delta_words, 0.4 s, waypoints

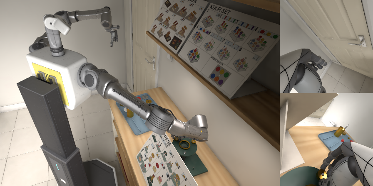R 246 965 831, -1 100 1, -75 -1 67, 15, tips 16 33 133, 27 68 135, 6 60 133, -11 46 60. L -205 595 1514, 0 100 0, -16 0 -99, 104, tips 9 10 133, 25 -112 135, 6 -113 135, -11 -113 131. Base. Camera 1083, 0 59 81, 100 -1 0

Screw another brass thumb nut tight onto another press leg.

R up 1 away 1 cw 1 open 5t500497500i500504500m500504500r500500500 L right 0 B500500500
